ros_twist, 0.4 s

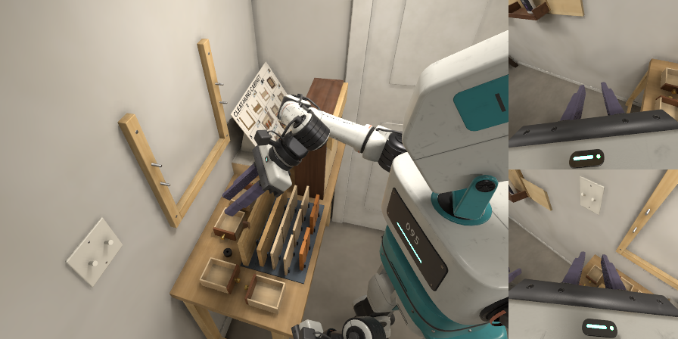R 508 -182 443, 76 0 -65, 0 -100 0, 40. L 508 147 228, 77 0 -64, 0 -100 0, 40. Base. Camera 471 324 1040, -4 -71 -70, -98 17 -11

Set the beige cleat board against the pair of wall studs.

right_twist: {linear: {x: 0.002, y: 0.004, z: -0.001}, angular: {x: 0.00, y: 0.00, z: 0.00}}
right_gripper: {position: 0.040}
left_twist: {linear: {x: 0.000, y: 0.002, z: -0.001}, angular: {x: 0.00, y: 0.01, z: 0.00}}
left_gripper: {position: 0.040}
cmd_vel: {linear: {x: 0.050, y: -0.003}, angular: {z: -0.148}}
